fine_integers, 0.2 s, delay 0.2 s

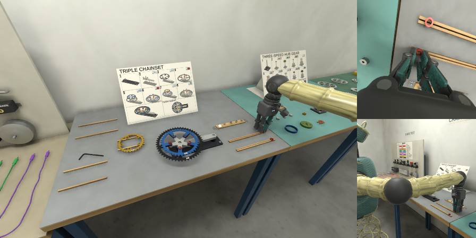R 785 -384 876, 0 0 -100, -38 92 0, 14. Base. Camera 138 4 1384, 81 5 -59, 6 -100 0
78474,-38410,87629,-6159,30786,-63,1434,0,0,0

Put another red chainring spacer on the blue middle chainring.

78385,-38198,89576,-6150,30771,-87,958,1,0,0
